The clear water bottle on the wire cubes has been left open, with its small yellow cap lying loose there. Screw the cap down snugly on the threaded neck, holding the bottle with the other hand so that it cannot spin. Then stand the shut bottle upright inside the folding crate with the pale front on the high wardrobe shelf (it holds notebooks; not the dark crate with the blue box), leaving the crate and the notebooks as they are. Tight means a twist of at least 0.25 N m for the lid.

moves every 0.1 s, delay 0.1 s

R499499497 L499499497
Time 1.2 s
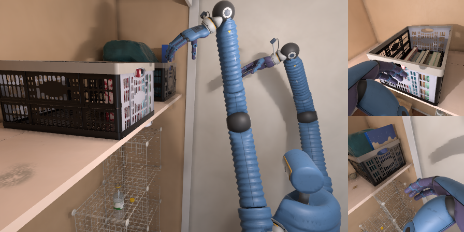C514 R600514551420555476478511597116t515473639i523611642m506611642r489611637e712579578 L509496492468583545582500557116t515527639i523389642m506389642r489389637e579568496

hold
R500498498 Lr500512501
R500498498 Lr499550491
Li501500500r500573464
Lr502563437
Lr502530444
hold
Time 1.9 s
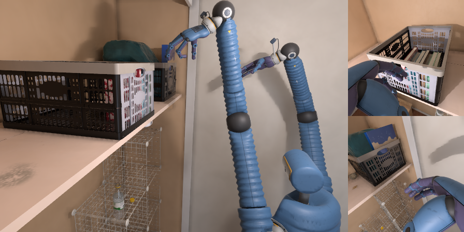C514 R600514551420555476478511597116t515473639i523611642m506611642r489611637e712579578 L509496492468583545582500557116t515527639i524389642m506389642r490463602e579568496

Lr501500491
hold
R495502502 L495506498498500501500t500497501i500504500m500504500e494509513
R488507509 L487517498494499504500t500493502i500507500m500507500e483522529
R481512516500499499500 L483530506491499507500t500490502i500510500m500510500e474539547
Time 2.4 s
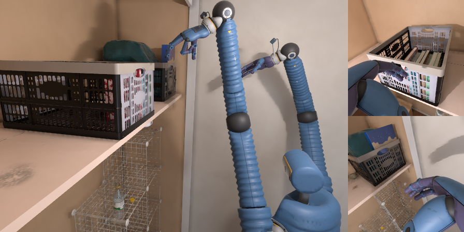C514 R599514552420555476478510597116t515473639i523611642m506611642r489611637e712580578 L509497492468583545582501557116t515527639i524390642m506390642r491469571e579569498

R478515519500499498500 L485540515489501510500t500489502i500510500m500511500e470553559
R478515518500499498500 L492545521489502512500t500490503i500511500m500511500e468563561
R479516517 L502547524490504513500t500490502i500511500m500511500e466568556
R479518516501499499500 L510547525492506513500t500489501i500511500m500511500e464570547
R477519516501499499500 L514545526493507512500t500489499i500511500m500511500e462568537
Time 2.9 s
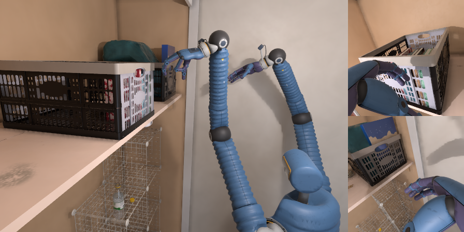C514 R589522562422557475477511597116t515473639i523611642m506611642r489611637e708584584 L503517500452582531581527553089t515511644i524407642m506407642r491469571e564596526

R474520517500498499500 L514545527495508512500i500511500m500511500e461566528
R472523519 L513545530495510511500i500505500m500505500e465563522
R470525520500499499500 L513545531496511510500i500504500m500504500e478561521
R470526520500499499500 L515543531497512510500t500495498e488558520
R471527519500498499500 L516544530497513510500e493557518
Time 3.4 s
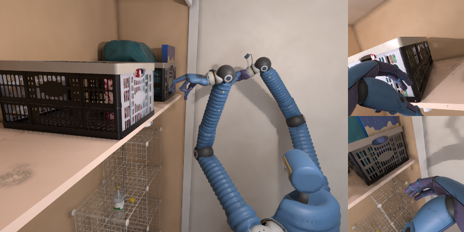C514 R575535573423558473475511596116t515473639i523611642m506611642r489611637e702591591 L510541516439572532578550536067t515501643i524420642m506420642r491469571e547630540

R471529519500498499500 L516544529498513509500t499500500e493558515
R469530518501498499500 L514544528499514509500t500496501i500502500m500502500r500500499e495559513
R468531517501498499500 L511544527499515508500t500498500i499500500m501500500e495559510
R467533516 L509545526498516508500i500499500e492561506
R467535516500499499500 L507547526498516507500i500499500m500499500e489561501
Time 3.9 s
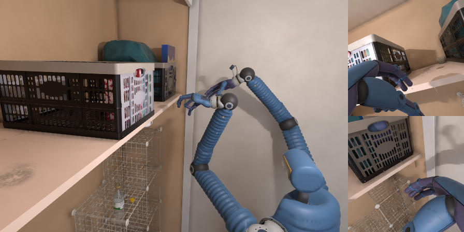C514 R560551584426560471471511595116t515473639i523611642m506611642r489611637e695598598 L518564534436562545574566515060t515497643i524422642m506422642r491469570e543659548

R467536515500498499500 L504548525499517506500r500500501e484563496
R467535513500498500500 L502546522499519506500e479561490
R467537512500498500500 L498547518499519505500e473561483
R468539511500498500500 L493548515498519504500e467562476
R468539511500498500500 L488548513497520503500e470561473
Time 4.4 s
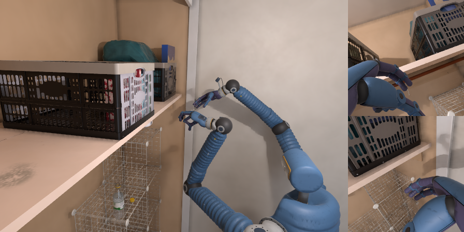C514 R543571593427561468468512594116t515473639i523611642m506611642r489611637e687608604 L521590548445555562565575491060t515496643i524421642m506421642r491469571e533690544

R469539510500498500500 L484547511497520502500e469561467
R469540508500497500500 L481547508496519501500e462559457
R470540506 L477546505495519501500e456556446
R470541504500498500500 L473546502494519501500e455554437
R472541504500497500500 L470545500493519501500e463551438
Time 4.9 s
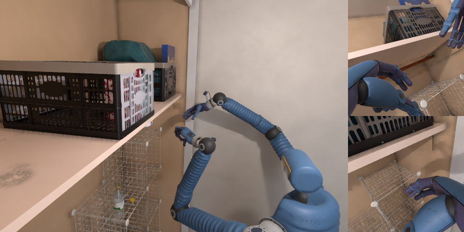C514 R526593599429561465464512593116t515473639i523611642m506611642r489611637e679619610 L514616556465558574553577465060t515496643i524421642m506421642r491469571e513719524

R473541503499497501500 L468544498491518501500e480547450
R475541502499498501500 L466543498490517502500
R477540501500498501500 L465541498488514502500
R479541501500497501500 L465541496486511503500
R479540499499497502500 L468536495484508504500e474513450
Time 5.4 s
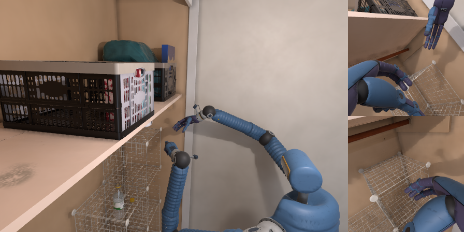C514 R511615600431561461460512591116t515473639i523611642m506611642r489611637e670631613 L498641555485570570536570438060t515496643i524421642m506421642r491469571e502740500

R480539497499497502500 L472530495483503504500e460498436
R481538495500497502500 L477523495482497503500e456485435
R483537494500497502500 L484515497483493502500e459472443
R485538494 L490509500484489501500e463463452
R486537494499498502500 L494506503486487500500e468458461
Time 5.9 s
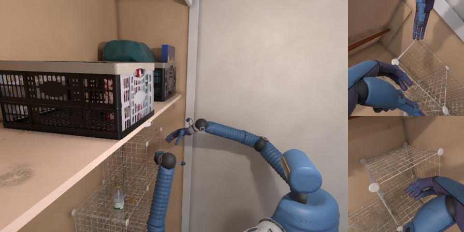C514 R499636599431558457454512588116t515473639i523611642m506611642r489611637e664643616 L483658552482587546531549419060t515496643i524421642m506421642r491469571e483736471

R487534493499497502500 L494506504487486498500e474458469
R488535492499497502500 L492506505488485497500e478459474
R489532489500497502500 L489507506489485496500e483460481
R491532488500497503500 L486509506490485495500e486463483
R492529488499497503500 L481514508491485493500e489469485
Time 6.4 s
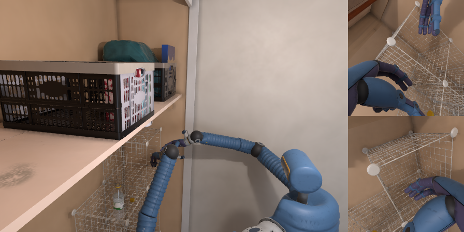C514 R492656595432556453450511586116t515473639i523611642m506611642r489611637e659654617 L478663553477596518554527420060t515496643i524421642m506421642r491469571e470713455

R494528488499497502500 L475519510493484492500e492474486
R494527488500498502500 L468524512494485492500e493478484
R495525488500498503500 L462528512496488492500e493478478
R497525487499497503500 L459533511498491493500e496492481
R498523486499497502500 L458534510500493494500
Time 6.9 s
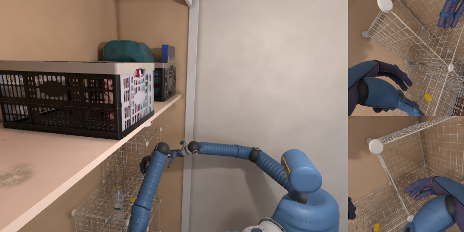C514 R487671588432553449445510583116t515473639i523611642m506611642r489612637e656665618 L463675558489599499576508435060t515496643i524421642m506421642r491469571e465698447

R499521487499498502500 L459534511501496495500
R499519488499498502500 L459535511501498496500
R500518488500498502500 L463531510502499497500
R501516488500498502500 L471524507502500498500
R502511491499498502500 L482514504
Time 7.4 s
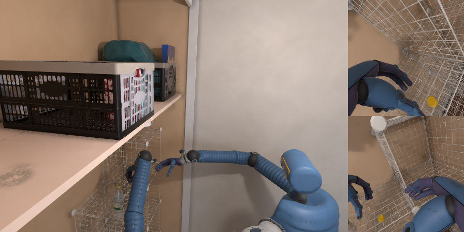C514 R485683582432550446441509581116t515473639i523611642m506611642r489612637e655674618 L441694563499600499581500441060t515496643i524421642m506421642r491469571e465703443

R502505495 L494505502
hold
hold
hold
hold
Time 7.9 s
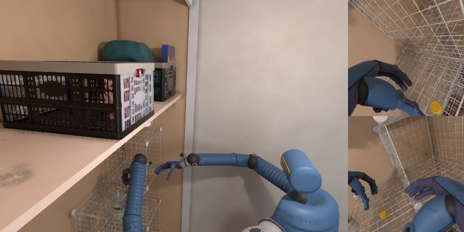C514 R485687579433548444440508579116t515473639i523611642m506611642r489612637e655677619 L436698565500600500581500441060t515496643i524421642m506421642r491469571e466705443

hold
R502497499
R503496499 L503496499
hold
hold
L502497500
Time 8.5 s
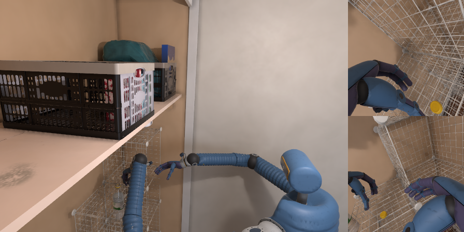C514 R486686579433548444440508579116t515473639i523611642m506611642r489612637e655677619 L436698565500600500581500441060t515496643i524421642m506421642r491469571e465705443

R502498500
hold
L502506500t500496500i500504500m500504500
L502519500t500495501i500505500m500505500
L502533500t500495501i500505500m500505500e502514490
L502542500i500501500m500501500r500500499e503517488
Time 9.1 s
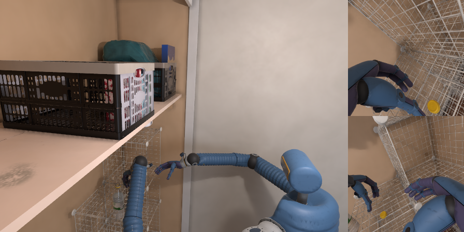C514 R486686579433548444440508579116t515473639i523611642m506611642r489612637e655677619 L436704565500600500581500441052t515492644i524425642m506425642r491469571e466706442

L502542500t500493501i500503499m500503499r500499498e504518489
L503536500t500501500i500501500m500501500r500500499e504516491
L503527500t500497500i500503499m500503499r500500499
L503519500t500503499i500500501m500500501r500500501
L502510500r500500501
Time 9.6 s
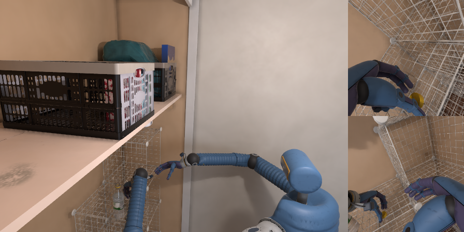C514 R486686579433548444440508579116t515473639i523611642m506611642r489612637e655677619 L437723565500600500581500441045t515488645i524428642m506428641r491469569e467714436

hold
Lt500502500i500499500
hold
hold
L502500499t500499500i500501500m500502500
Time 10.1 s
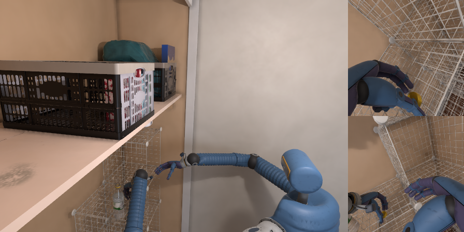C514 R486686579433548444440508579116t515473639i523611642m506611642r489612637e655677619 L437724565500600500581500441046t515489644i524429642m506428642r491469570e467715435

L503498499t500495500i500504500m500505500
hold
Lt500495500i500504500m500505500
Lt500495500i500504500m500505500
Lt500495500i500504500m500505500
Lt500495500i500504500m500505500
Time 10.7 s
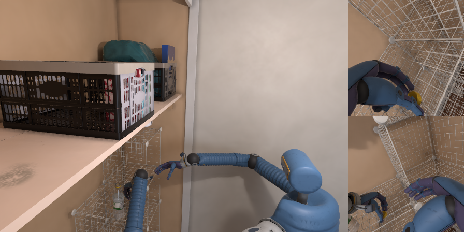C514 R486686579433548444440508579116t515473639i523611642m506611642r489612637e655677619 L437724565500600500581500441034t515484644i524434642m506435642r491469570e467714435

Lt499500500i500504500m500500499
Li500504500m500499499
Rt500503501i500497500m500497500r500497500 L501494500500498500500t500493500i500502499m500504498r500500499
Rt500506502i500493500m500493500r500493500 L501486500500495500500t501485501i499504499m500508498r500500496
Rt500509502i500490500m500490500r500490500 L502474499500492500500t502482501i499505498m500509498
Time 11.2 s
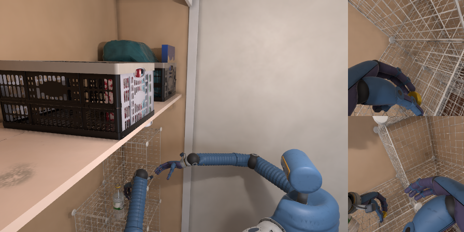C514 R486686579433548444440508579116t515474639i523610642m506610642r489611637e655677619 L437723565500600500581500442031t514483644i524438642m506436642r491469570e467714436

Rt500510501i500489500m500489500r500489500 L502464499500488500500t501488500i499505498m500507498r500500496
R498499495500500501500i500489500m500489500r500489500 L500457497500485500500t501488500i499507498m500508497r500499496
R489500488500500502500t500505501i500495500m500495500r500495500 L499454493500483500500t500487500m500509497
R477503480500499502500t500503502i500496500m500496500r500496500 L498452489500483501500t501485500r500499497e497479517
R468505473500499503500t500505503i500499500m500499500 L496451486500483501500t501483500i499507497m500509496r500499497e497478515
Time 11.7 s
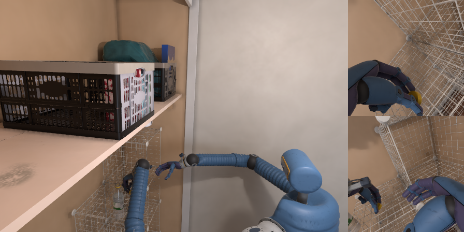C514 R483686577432547444440508579094t515486641i523594642m506595642r490595637e653678618 L437706564501600500592499462028t515480644i524437642m506437642r491468564e466708444

R464506469499499504500t500509503i500496500m500498500 L494451484500482500500t501482500i498508497m500510496r500499497e498478516
R463505468499499504500t500499498i500499500 L495452484499482500500r500499497e497471512
R466504471499499504500t499497500 L496455485499484500500r500499497e495461503
R471504474500499504500t499498500i501500500 L498461486499486500500r500499498e494452492
R475503477500499504500t500500499i500501500 L498465487500488500500e495447487
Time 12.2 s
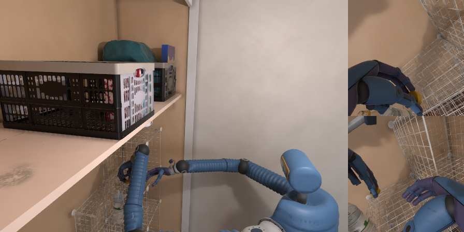C514 R464690562431543441437505578088t515489643i523592642m506593642r490594637e634684609 L433682556501600501600500492027t515480644i523438642m506437642r491466559e464693448

R476502478499499503500t501504499 L498468486500488500500r499498499
R474503477499499503500t501502498 L496472483500488500500
R471505475499500503500t500501499e468503476 L496477481500487500500e502444476
R467505472499500504500e465494473 L493482474500485500500e504443470
R465503470500499504500e463496469 L493486466500483500500e506449467
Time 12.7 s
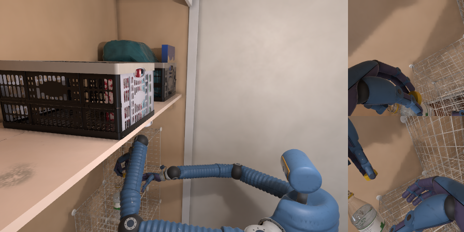C514 R449693550430539439435503576088t515490642i523593642m506593642r490594637e619687599 L431668549500600500599500514027t515480644i523438642m506437642r490464557e463667440

R467505470500499503500e464495468 L493492462500483500500e506462469
R470505472500500503500e466494468 L494497466500484500500e507469472
R474504476500500502500 L495498473500487500500e506477480
R478505479 L497498481500491500500e504486487
R483504483 L500498490e502493494
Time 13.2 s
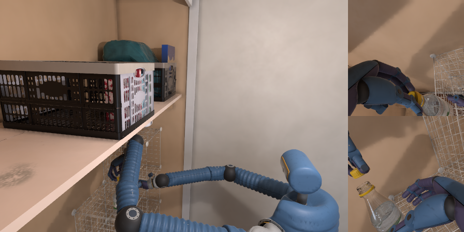C514 R431696535430535438434499575088t515490641i523593642m506593642r490594637e603684585 L426665531500600501591499542027t515480644i523438642m506437642r490464557e466646424

R487502487 L502497497499499500500i499507498
R494500493
hold
R502498499
R502498499
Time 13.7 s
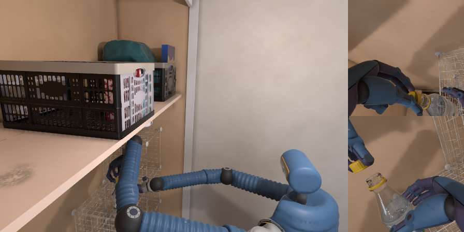C514 R425698530430535438434500575088t515490641i523593642m506593642r490594637e597685578 L425665529500600500589500546027t515479644i523437642m506437642r490464557e467643422

L502498499
Rt500503500i500497500m500497500r500497500
R502498499t500505500i500495500m500495500r500495500
Rt500501500i500495500m500495500r500495500
Rt500499500i500495500m500495500r500495500
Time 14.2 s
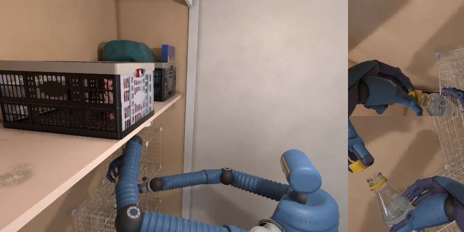C514 R424698529429535438434499575084t515491641i523590642m506591642r490591637e597685578 L425666529500600500589500546027t515479644i523437642m506437642r490464557e467644421

Ri500495500m500495500r500495500 Lm499511495
Ri500495500m500495500r500495500
Ri500495500m500495500r500495500
Ri500495500m500495500r500495500
Ri500495500m500495500r500495500
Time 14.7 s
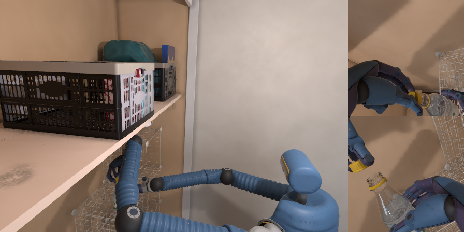C514 R425698529429535438434499575078t515490641i523583642m506583642r490583637e597685578 L425666529500600500589500545027t515479644i523437642m505438642r490464557e467644422

Ri500495500m500495500r500495500
Ri500495500m500495500r500495500
Rt500507502i500498499m500499499r500495500
R503498499t500519505i499492499m500497499
Rt501531506i499486497m500494498r500496499
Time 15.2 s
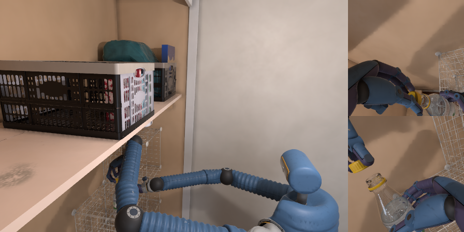C514 R424698530429535438434499575073t515489641i523577642m506578642r490576638e597685578 L425666529500600500589500545027t515479644i523437642m505438642r490464557e467644422

Rt501532505i499483496m500491497r500495499
Rt501527504i499482496m500490497r500493498
Ri498481495m500489497
hold
R503498499
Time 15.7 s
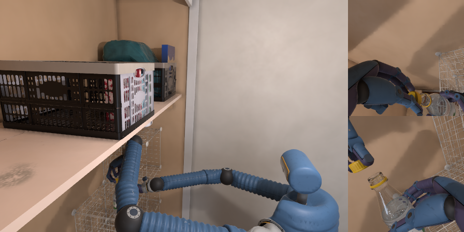C514 R425698530429535438434499575064t515499644i523578642m506578642r490577638e597685578 L425665529500600500589500546027t515479644i523437642m505438642r490464557e467644422

hold
hold
hold
R503498499t500522503i499482496
hold
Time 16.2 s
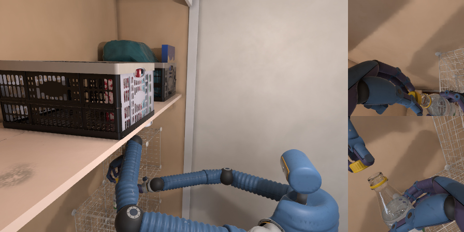C514 R425698529429535438434499575064t515499644i523577642m506578642r489577637e597685579 L425666529500600500589500546027t515479644i523437642m505438642r490464557e467644422

R503499499
R503500500
hold
hold
R502500499
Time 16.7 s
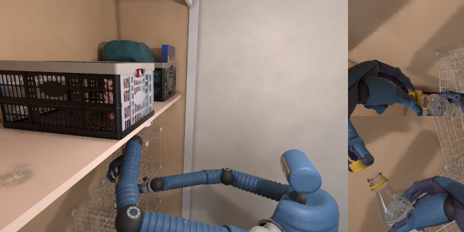C514 R425698529429534438434499575062t515500645i524577642m506578642r490576637e597686579 L425665529500600500589500546027t515479644i523437642m505438642r490464557e467644422

hold
Rt501520502i498483496m500491498r500494499
L501498500
L501502501
L500507503e500500501
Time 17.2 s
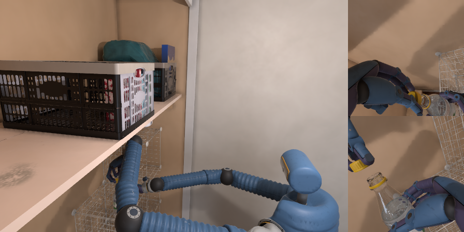C514 R425698529429534438434499575063t515499645i523577642m506578642r490576637e597686579 L425666529500600500589500546027t515479644i523437642m505438642r490464557e467644422

L500509502e501497500
Rt500520502m499491498 L501507501t500482500i499506499e501497499
L502507500e500501499
L502505500
L502505499
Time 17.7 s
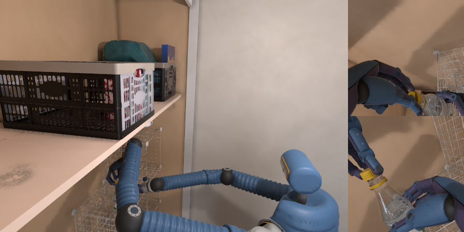C514 R425698529429534438434499575065t515498644i523577642m506578642r490576638e597686579 L425670530500600500589500546027t514479644i523437642m505437642r490464557e468642421

L502505499500502500500
L502505499500519500500
Rt501520503m500492498 L502505499500539500500
L501504497500550500500t500483500i499508497
L501500497501553500500
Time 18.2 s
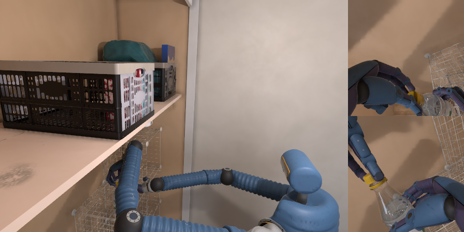C514 R425698529429534438434499575065t515497644i523577642m506578642r490576638e597686578 L425672530501600500598499520027t514479644i523437643m505437642r490464557e467646414

L501500498501554500500
L501500498501554500500e502521470
R502500500 L500500499501553500500
L500500499502552500500
L500500499502550500500e500511492
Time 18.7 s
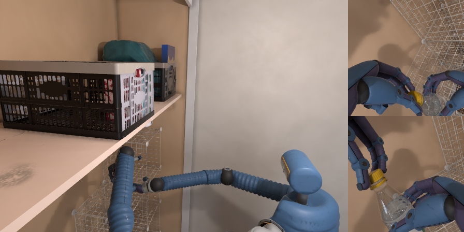C514 R425698529429535438434499575065t515497644i523577642m506578642r490576638e597686579 L425672529501600499573498431027t514479644i524437642m505438642r490464557e468656399

L499500498502549500500
L499500499501549500500
L500500500501550500500e495500521
L500500500501552499500
L500499500501553499500
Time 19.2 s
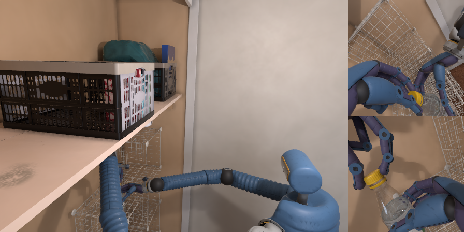C514 R425698529429535438434499575065t515497644i523577642m506578642r490576638e597686579 L424672528500600499491499400027t514479644i524437642m505438642r490464557e467658401

L500499501501542499500
L501499501500522500500
hold
R503500498 L502499498
hold
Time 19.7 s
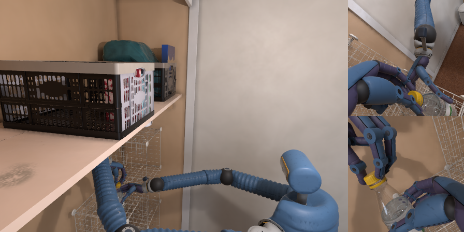C514 R425698529429535438434499575065t516497644i523577642m506578642r490576638e597686579 L424672529500600500439500421027t514479644i524437642m505437642r490464557e465658412

Lt501487500i499506498m501509496
R502500500 L501499500t500496501i500502500m500503499
Rt499520503i498484497m500492499r500495500 Lt500501500i500499500m500499500
hold
Lt500501500i500499500m500499500
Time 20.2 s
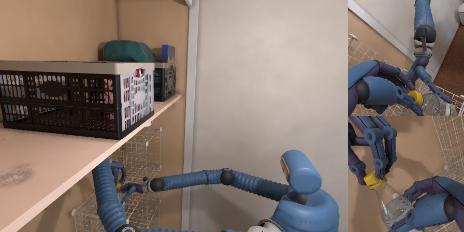C514 R425698529429534438434499575065t515497644i523577642m506578642r490576638e597686579 L424673529500600500439500421029t514480645i524436643m505436642r490464557e465658413

Rr501494499 L502498500i500499500
Lt500503500i500497500m500497500
Lt500507499i499494499m500494499r500502504
Li500496500r501504507
Lt500504500i500498500m501497500r501504508
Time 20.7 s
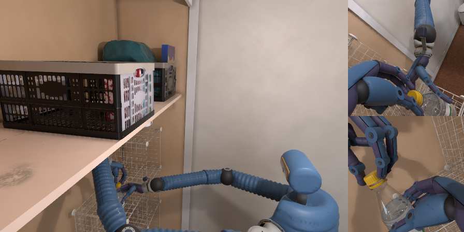C514 R425698530429535438434499575065t515498644i523577643m506577643r490576638e597686579 L424673529500600500439500421037t514484644i524432642m505433642r490464558e465658413

L502498499500499500500t500501500r501502508
L502499499500492500500r500501506
L503499499500483500500e502501486
L504498499500469500500r500500502
L504497499500457500500
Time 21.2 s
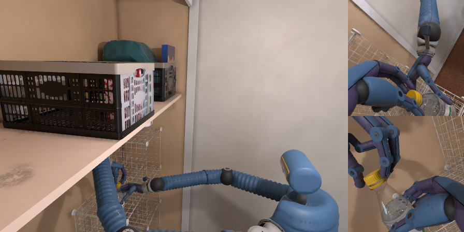C514 R425698530429535438434499575065t515498644i523577643m506577643r490576638e597686579 L424673529500600500449500414043t514487644i524430642m506430642r491469570e465658409

L503498499501451500500
R502500499 L503497500501451501500e505501477
L503498502500451501500
L503497502500451501500
L503498502500451501500
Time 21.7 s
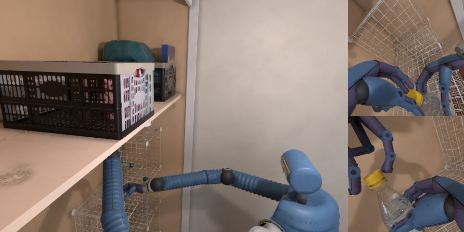C514 R425698529429535438434499575065t515498644i523577643m506577643r490576638e598686579 L425673529501600499530499405043t514487644i524430642m506430642r491468570e468658397

R502500500 L503498501500450501500e499490511
L503498501500449501500
Ri498485497m499493499r500494499 L502497501500448501500e498483525
L502498502499448500500
L501498502499449500500
